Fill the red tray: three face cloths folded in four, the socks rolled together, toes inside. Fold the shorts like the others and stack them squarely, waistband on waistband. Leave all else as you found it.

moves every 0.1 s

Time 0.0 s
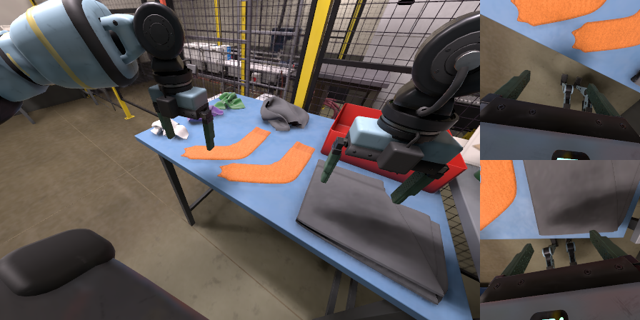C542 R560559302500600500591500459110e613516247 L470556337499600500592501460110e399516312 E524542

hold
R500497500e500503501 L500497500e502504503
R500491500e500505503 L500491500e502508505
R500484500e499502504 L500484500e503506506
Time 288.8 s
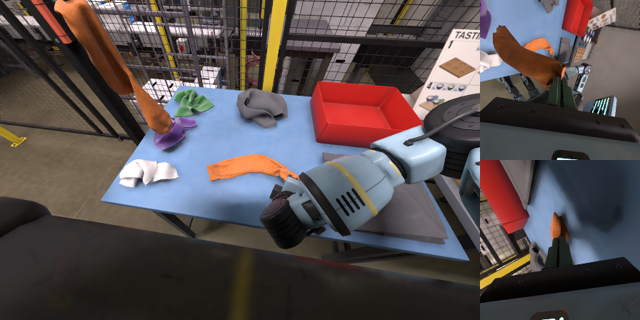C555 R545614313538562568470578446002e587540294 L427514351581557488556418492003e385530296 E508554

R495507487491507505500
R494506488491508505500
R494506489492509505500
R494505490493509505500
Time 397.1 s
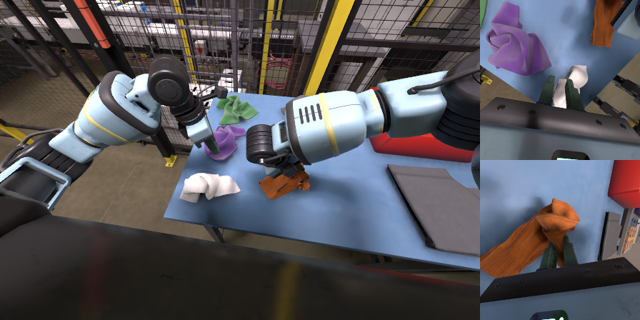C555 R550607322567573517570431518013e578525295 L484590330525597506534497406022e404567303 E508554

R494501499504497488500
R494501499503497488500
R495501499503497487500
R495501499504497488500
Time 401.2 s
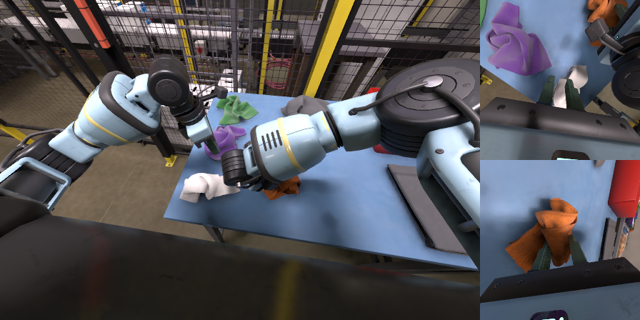C555 R539613319568569526564427524035e564531297 L484590330525597506534497406022e404567303 E508554

R494501498496500512508
R494500498495500512500
R494500497495500513509
R493500497495500513500
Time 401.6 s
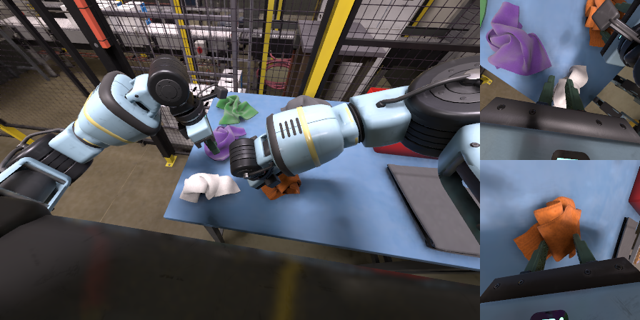C555 R536614318554582520577443529052e573530297 L484590330525597506534497406022e404567303 E508554

R494500498495500513503
R495501498495500513500
R496500498495500513504
R496500499495500513500
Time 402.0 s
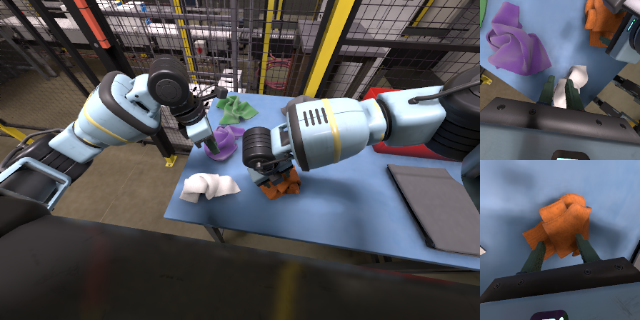C555 R534614317536592514586461533059e582530295 L484590330525597506534497406022e404567303 E508554

R496500499495500513503
R496500498495500512500
R496498498496500512504
R497489499496500512500
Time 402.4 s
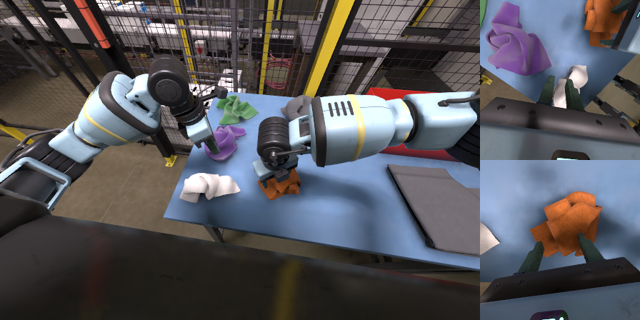C555 R532613316518598507592481535066e592532293 L484590330525597506534497406022e404567303 E508554

R499479500496500511504
R500474501496500511500
R502476500496500511505
R510485503496500511500
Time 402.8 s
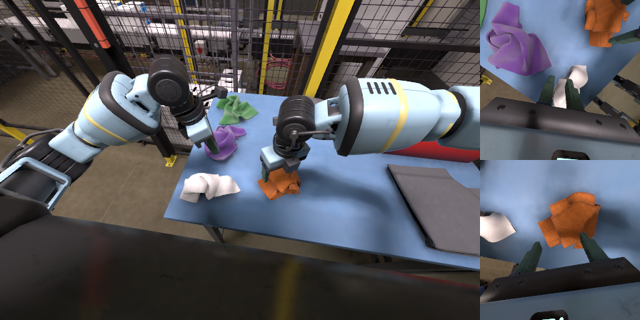C555 R532603316501600501593499536075e601530288 L484590330526597506534497406022e404567303 E508554

R517495507495500511504e527504485
R521499509495500511500
R521499509496500511505
R521499508496501511500
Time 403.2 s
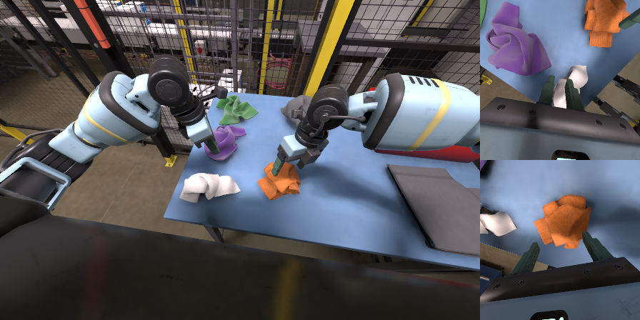C555 R541602320484599494592517535084e613534281 L484590330525597506534497406022e404567302 E508554

R520499507496500510500
R513499505497500507500
hold
hold
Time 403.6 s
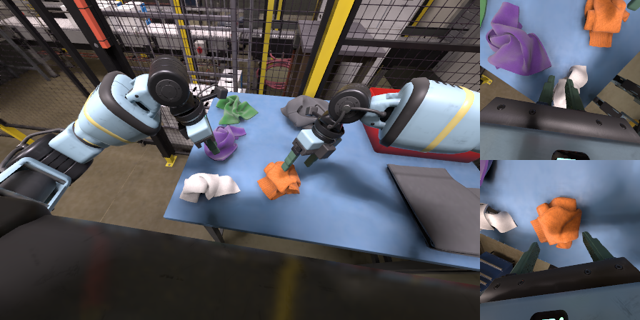C555 R546601322474596490590528534084e618537277 L484590330525597506534497406022e404567303 E508554

hold
hold
hold
R502511499499500502491
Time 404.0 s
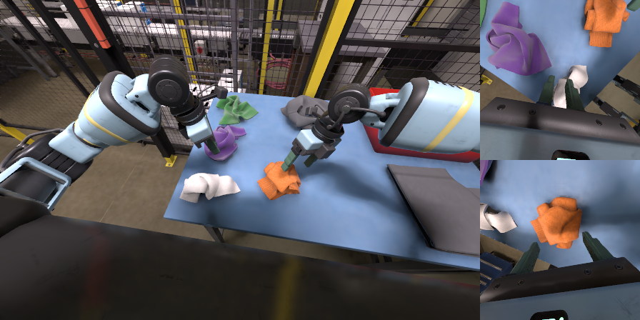C555 R546602322474596490590528534084e618537277 L484590330525597506534497406022e404567303 E508554

R504522499498501505482
R506527500498502507500
R506524500498501506500
R503519500498500504500
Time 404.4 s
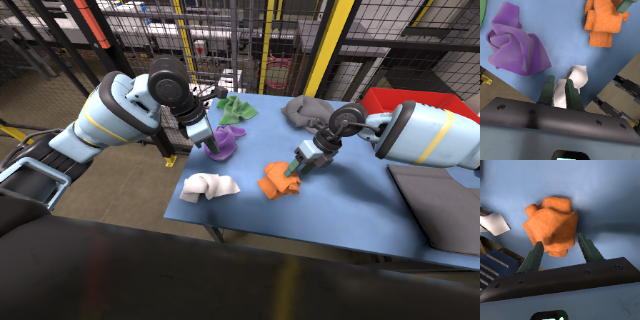C555 R548613321465593487587537531066e620544275 L484590330525597506534497406022e404567303 E508554

R500514500499500503500e500506499
R499512500500500502500
R500511500500501502491
R499508499499500502500
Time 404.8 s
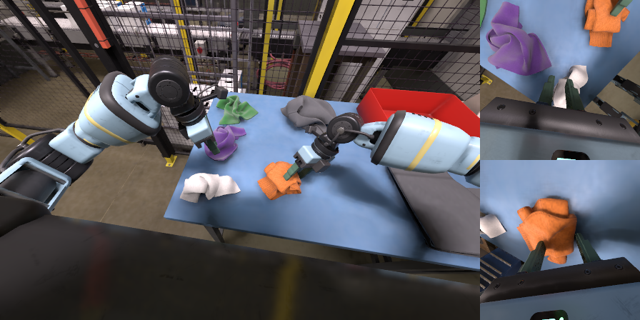C555 R548618321462591486586541531057e620547275 L484590330525597506534497406022e404567303 E508554

R498504500499500501490
R497501500
R497501499500500501490
R498502499500500501490
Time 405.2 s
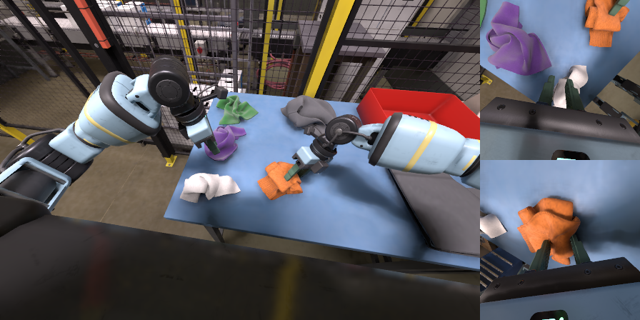C555 R547619321461591485585542531040e620549275 L484590330525597506534497406022e404567303 E508554

R498502499500500501490
R498501499500500501490
R498501499500500500490
R499501499500500500490
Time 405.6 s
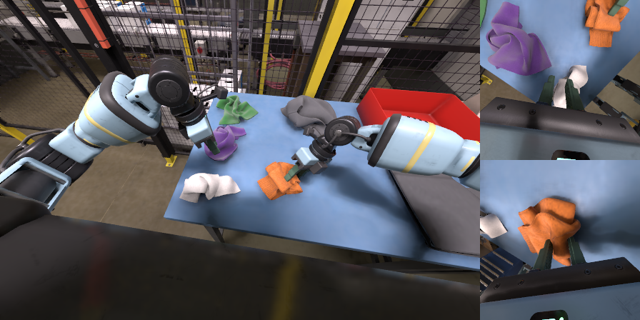C555 R546619321460591486585543531023e620549275 L484590331525597506534497406022e404567303 E508554

R499501500500500501490
R499502500499500501490
R498502499499500500490
R498502499500500500494
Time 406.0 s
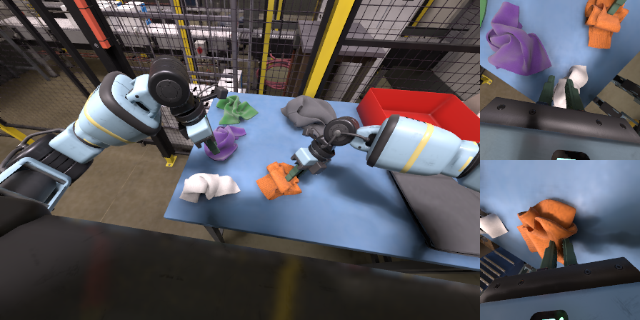C555 R546620321459590485585544530010e619550275 L484590330525597506534497406022e404567303 E508554

R499502499500500500494
R500501500500500500495
R500501500500500500495
R500501500500500500495
R500500500500500499500
R499498499502500495500
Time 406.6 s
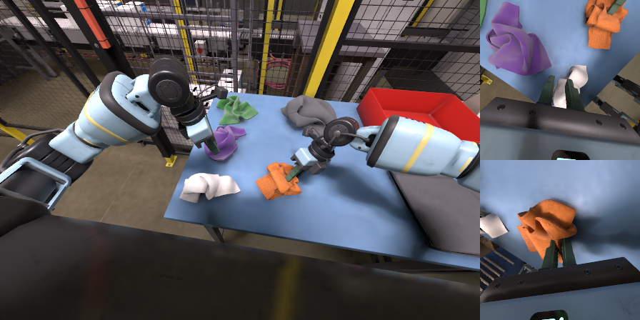C555 R546620321459590485585543530010e619550275 L484590330525597506534497406022e404567303 E508554

R497495499504500490500
R497493499505500487500
R497492499504500486500
R497492499504500487500
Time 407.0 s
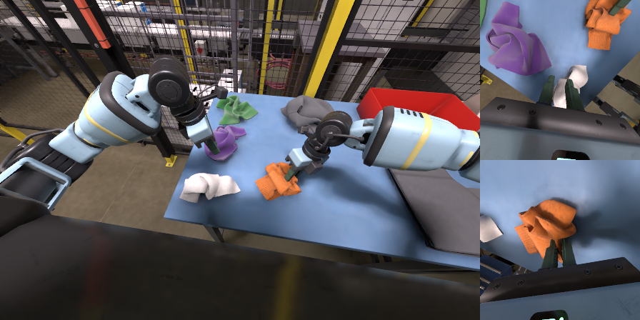C555 R544617320475597491591526533009e616544279 L484590330525597506534497406022e404567303 E508554

R497493499505500487500
R496494499505500486500
R495495498505500486500e480483514
R495495498505500486500
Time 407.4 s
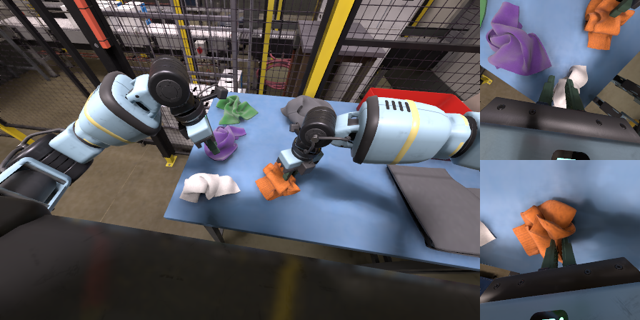C555 R543614320496600498594505534009e609537284 L484590331525597506534497406022e404567303 E508554

R495495498505500486500
R495496498505500486500
R494496498505500486500
R494496498505500485500
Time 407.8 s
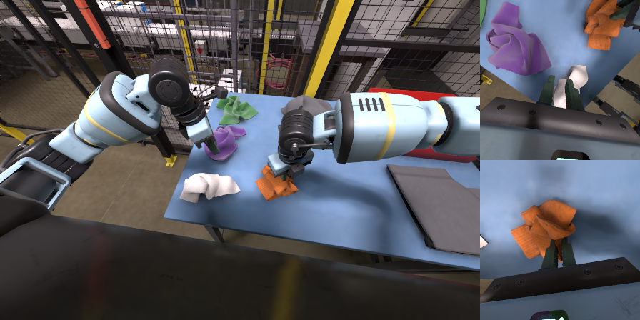C555 R540612319517598506593482533009e599532290 L484590331525597506534497406022e404567303 E508554

R495496498505500485500
R494497498505500485500
R493498497506500485500
R492499497506499484500
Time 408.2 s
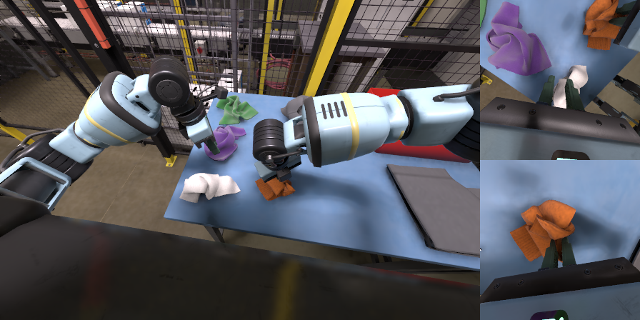C555 R538611318538591514586459531009e585529294 L484590331525597506534497406022e404567303 E508554

R492499497505499484500
R492499497506499484500
R493499497506499485500
R495500498503499491500
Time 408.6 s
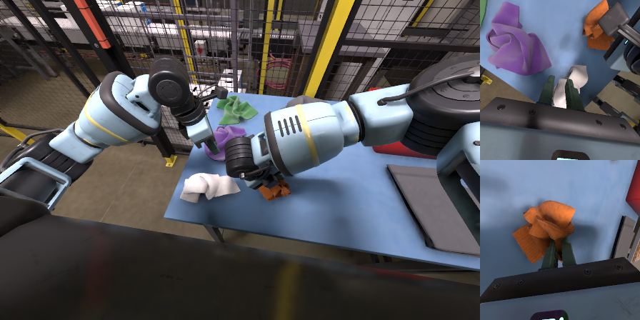C555 R534610316558578522573438528009e569530297 L484590331525597506534497406022e404567303 E508554

R498500500501500497500
hold
hold
hold
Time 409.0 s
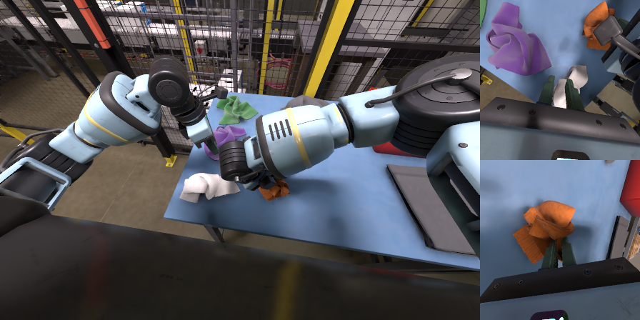C555 R534610316560577523572436527009e567530297 L484590331525597506534497406022e404567303 E508554

hold
R500497499502500494500
R499494499504500489500
R497492499505500487500
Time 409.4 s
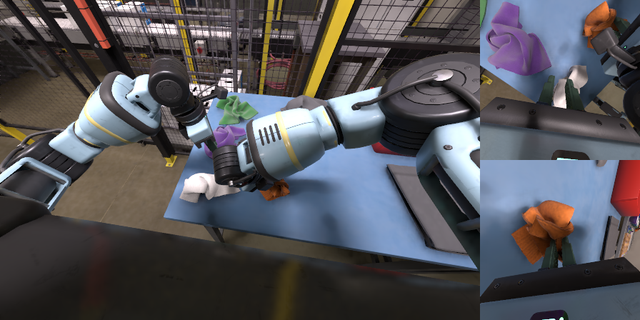C555 R533609316568569526565428524009e563530297 L484590331525597506534497406022e404567303 E508554

R497492499505500487500
R497494499505500486500
R496495499505500487500
R495496498505500488500
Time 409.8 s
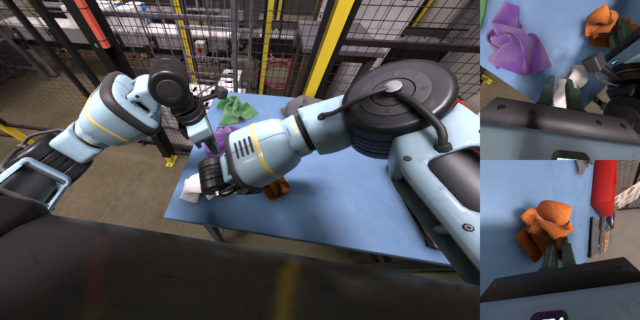C555 R532606316580553530549415518009e551531297 L484590331525597506534497406022e404567303 E508554

R496498498503500492500e488510499
Re496507500
R501500501500500499500
hold
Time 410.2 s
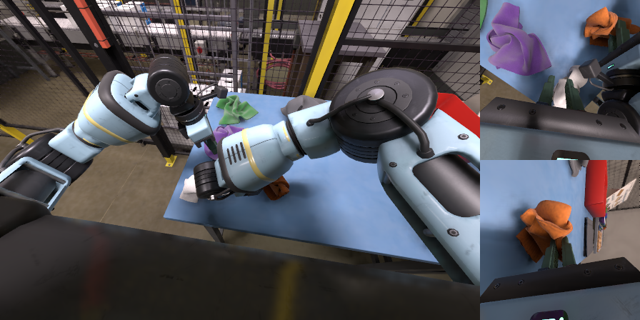C555 R531606315582548531545412517009e548533296 L484590330525597506534497406022e404567303 E508554

hold
hold
R499503499500500501500
R499506499499500503500
R499507500499500503500
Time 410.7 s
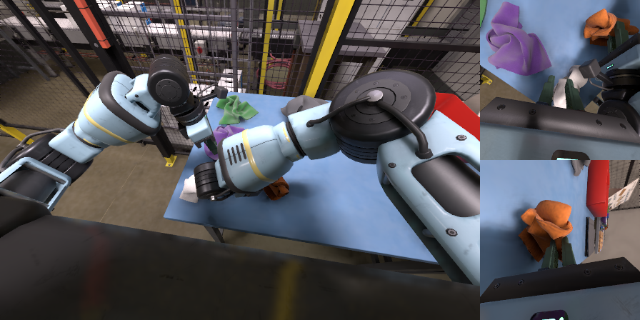C555 R531607315581550531547413518009e549534296 L484590330525597506534497406022e404567303 E508554

R499506500499500503500
R497506499499500502500
R495506498
R494505498500500501500
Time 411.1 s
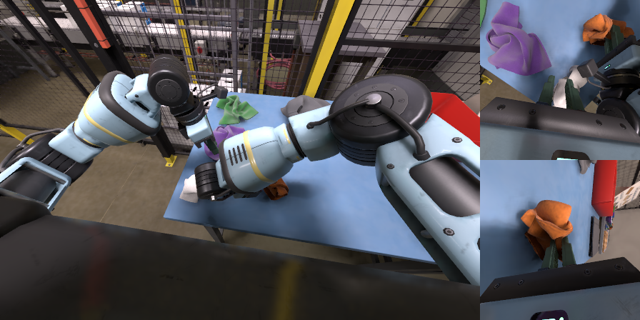C555 R530610315580553530549415519009e548536296 L484590330525597506534497406022e404567303 E508554

R494505498
R494504498499500502500
R494504498499500503500
R495503498499500503500
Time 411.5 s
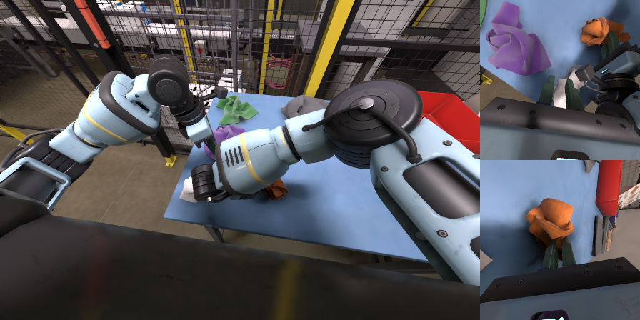C555 R527611314578556529552417520009e547537296 L484590330525597506534497406022e404567303 E508554

R495503498499500502500
R495503498499500503500
R495503498499500503500
R497502499
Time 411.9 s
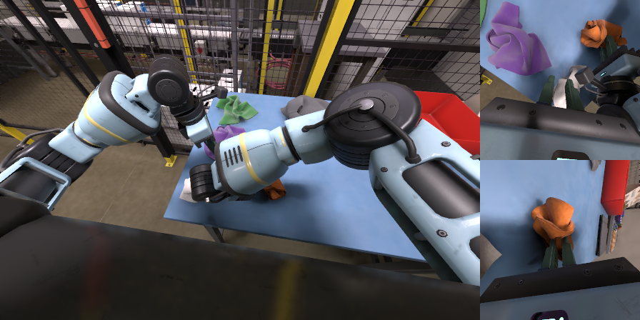C555 R525613313575559528555419521009e547537296 L484590330525597506534497406022e404567303 E508554

hold
hold
hold
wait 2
R498500500499500503510
